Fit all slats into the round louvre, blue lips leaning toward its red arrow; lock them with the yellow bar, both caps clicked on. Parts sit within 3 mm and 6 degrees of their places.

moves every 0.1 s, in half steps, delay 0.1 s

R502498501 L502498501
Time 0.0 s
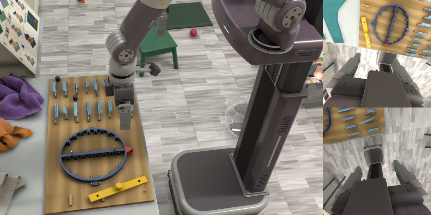C545 R512699549501600500483500598094e533575560 L488701444501600500482500598094e531592462

B501499495
B502498482
B505496465
B507494450
B508492440
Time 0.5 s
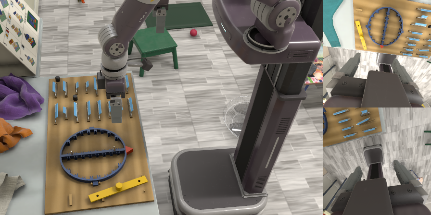C545 R512698561501600501494499600094e533575567 L475701459501600501494499600094e522592470

B508492436
B508493438
B507494446
B505495458
B503497475
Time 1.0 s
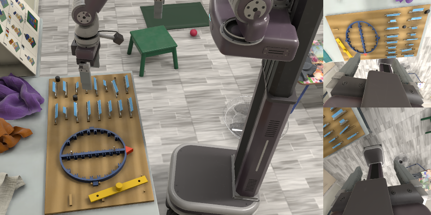C545 R514699580501600500513500599094e537575583 L459701487501600500512500599094e505592490

hold
hold
hold
hold
hold
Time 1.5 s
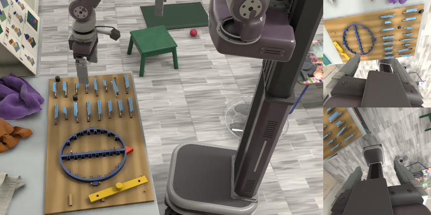C545 R514698581501600500515500599094e537575584 L458701488501600500514500599094e504592492

hold
hold
hold
hold
R502500501 L502500501
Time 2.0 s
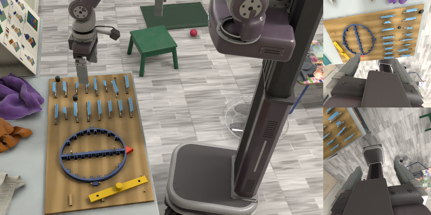C545 R514698581501600500515500599094e537575584 L458701489501600500514500599094e504592492

R502506501e498510499 L502506501e498510499
R502518501e500520500 L502516501e500520500
R502528501e500530500 L502526501e500530500
R502536501e497538501 L502536501e500538500
R502546501e494546499 L503546502e496546500
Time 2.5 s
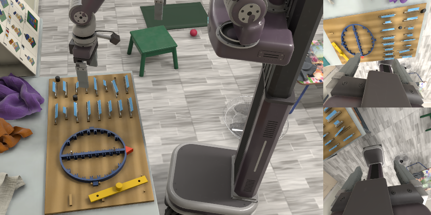C545 R514706581501600500515500599094e537581584 L458709489501600500514500599094e504599492

R502548501e494548499 L502548501e496548500
R502546501e496546500 L502544501e498546499
R503540499e500542500 L503540499e500544500
R503538499e500540500 L504538500e500542500
R503540502e500542500 L504540500e500542500
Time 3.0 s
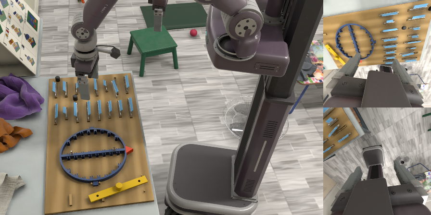C545 R514717581501600500515500599094e536594584 L458720489501600500514500599094e504611492

R503542502e499544502 L502540501e497544501
R502542501e497544501 L502540501e497544501
R500538500e500540500 L502538501e500542500
R502538501e502540501 L502538501e500542500
R502538501e500540500 L502538501e500542500
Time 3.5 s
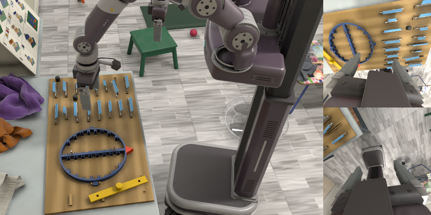C545 R514729581501600500515500599094e536605584 L458732489501600500514500599094e504622492

R502538501e500540500 L502538501e500542500
R502542501e498542499 L502540501e500544500
R502542501e500544500 L502540501e500544500
R502542501e500544500 L502540501e500544500
R503540499e500544500 L503542502e500544500
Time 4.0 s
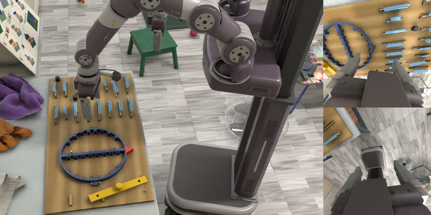C545 R514742581501600500515500599094e536617584 L458745489501600500514500599094e504634492

R503538499e500542500 L502538501e500542500
R502534501e504538500 L503532499e502538501
R502524501e508530502 L503524499e503530499
R503512502e506516501 L502512501e502518501
hold
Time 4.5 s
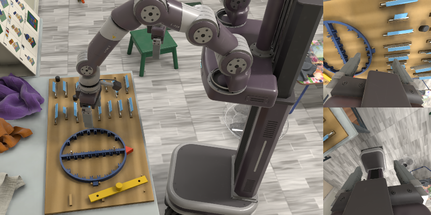C545 R514748581501600500515500599094e537625584 L458751489501600500514500599094e504643492

hold
hold
hold
hold
L506498510500498500483
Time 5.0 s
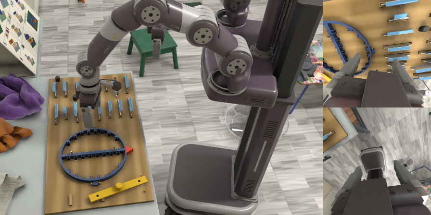C545 R514749581501600500515500599094e537625584 L458751489501600500514500599094e504643492

L510500527499492502500
R502500501 L519500559500484504500
L528500592502476505500
L534500614501470507500
L538502623500466509500
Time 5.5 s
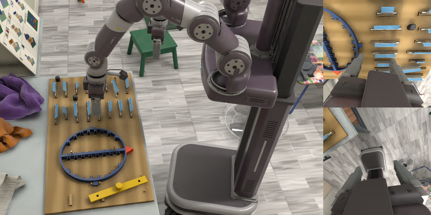C545 R514749581501600500515500599094e537625584 L464752510496600499493501600077e507639503

L540504624501466507500
L538504620501468507500
L530506597502474505500
L524510571502482504500
L516514541502490501500
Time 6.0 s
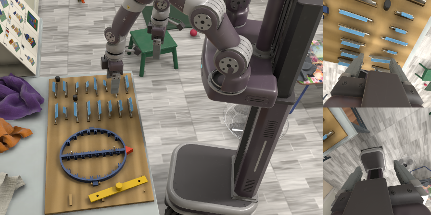C545 R514749581501600500515500599094e537625584 L472754535491600497470501595077e513639521

L506514517500494500500
L502508505
L502502501502500501500
L503500499
hold
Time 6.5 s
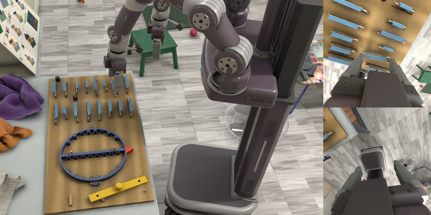C545 R514749581501600500515500599094e537625584 L473756537491600497468500595077e512640523

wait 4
L503496499
hold
L503498499
hold
hold
L501512498
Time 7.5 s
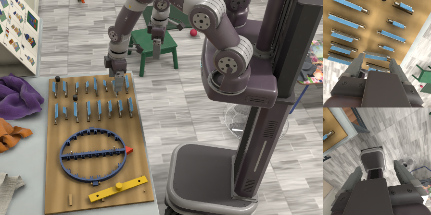C545 R514749581501600500515500599094e537625584 L473756537491600497468500595077e513640523

L502522497
L502524497
L501518498500502500500
hold
L503502499500500500500
